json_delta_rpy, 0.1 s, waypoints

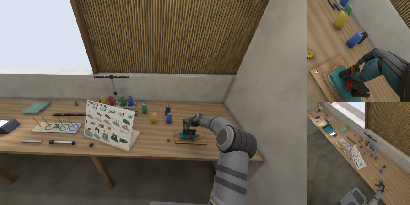R 629 -53 902, 2 0 -100, 97 26 2, 11, tips 11 23 105, 14 55 106, 5 38 58. Base. Camera 28 162 1575, 80 3 -59, 4 -100 0

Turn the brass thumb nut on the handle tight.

{"arm": {"position": {"x": -0.4, "y": 0.9, "z": 0.3}, "rotation": {"roll": 0.2, "pitch": 0.2, "yaw": -0.1}, "grip": 0.19, "thumb": {"thumb_x": 2.7, "thumb_y": -5.0, "thumb_z": 0.0}, "index": {"index_x": -1.9, "index_y": 5.1, "index_z": 0.0}, "middle": {"middle_x": 0.0, "middle_y": 0.0, "middle_z": -0.8}}, "base": {"forward": 0.0, "left": 0.2, "turn_left": 0.0}}
